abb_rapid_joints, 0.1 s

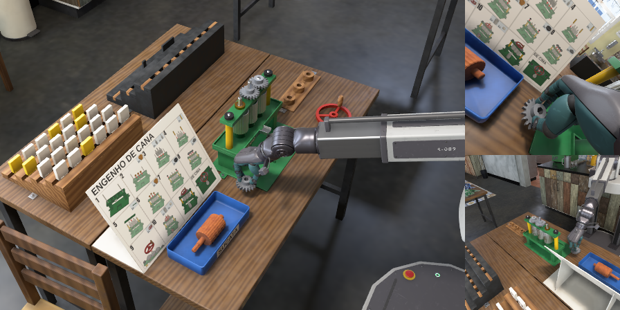R joints -16 76 146 -16 -41 27, 745 180 73, 0 0 -100, 100 -3 0, 22, tips 15 26 122, 25 62 123, 6 64 123, -8 29 64, -17 31 57. Torso joints 707. Base. Camera 215 1208 1324, 35 -62 -70, -87 -49 0
MoveAbsJ [-16.0,75.8,145.9,-16.1,-41.1,26.5], vmax, fine, tool0;
g_MoveTo 21.6;
Set_thumb [15.0,26.4,121.5];
Set_index [24.9,62.5,122.8];
Set_middle [5.8,63.7,122.8];
Set_ring [-7.8,28.7,64.5];
Set_little [-17.0,31.0,56.8];
Set_torso [707.5];
Set_base [0.0,0.0,0.0];

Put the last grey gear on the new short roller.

MoveAbsJ [-15.0,80.0,140.5,-14.6,-45.0,24.3], vmax, fine, tool0;
g_MoveTo 6.8;
Set_thumb [18.0,51.3,112.1];
Set_index [22.1,49.5,119.4];
Set_middle [5.5,51.5,117.7];
Set_ring [-8.0,28.7,63.3];
Set_little [-16.4,31.1,57.5];
Set_base [0.0,-0.1,0.0];
